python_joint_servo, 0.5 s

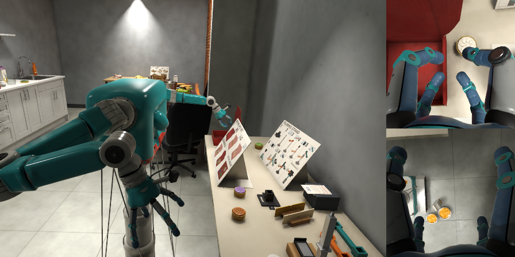R joints -49 60 58 134 -97 83 -38, 222 -538 286, 42 1 -91, -64 -71 -30, 126, tips 0 -73 123, 72 0 123, 0 72 123, -72 0 123. L joints 8 74 -10 80 -104 45 -48, 494 637 179, 64 3 -77, 57 -69 44, 37, tips 0 29 122, 21 0 120, 0 -21 120, -21 0 120. Torso joints 566. Base. Camera 319 -1017 700, -4 94 -32, 100 6 3
right.servo_j([-0.857, 1.050, 1.019, 2.340, -1.685, 1.444, -0.663])
right.gripper.move(0.126)
right.move_thumb(0.000, -0.073, 0.123)
right.move_index(0.072, 0.000, 0.123)
right.move_middle(0.000, 0.072, 0.123)
right.move_ring(-0.072, 0.000, 0.123)
left.servo_j([0.137, 1.287, -0.177, 1.394, -1.814, 0.791, -0.838])
left.gripper.move(0.037)
left.move_thumb(0.000, 0.029, 0.122)
left.move_index(0.021, 0.000, 0.120)
left.move_middle(0.000, -0.021, 0.120)
left.move_ring(-0.021, 0.000, 0.120)
torso.move(0.566)
base.move(0.000, 0.000, 0.000)

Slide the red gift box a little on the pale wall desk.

right.servo_j([-0.857, 1.048, 1.015, 2.341, -1.689, 1.441, -0.664])
left.servo_j([0.093, 1.165, -0.192, 1.280, -1.828, 0.686, -0.966])
left.gripper.move(0.045)
left.move_thumb(0.000, 0.029, 0.124)
left.move_index(0.029, 0.000, 0.123)
left.move_middle(0.000, -0.029, 0.123)
left.move_ring(-0.029, 0.000, 0.123)
torso.move(0.568)
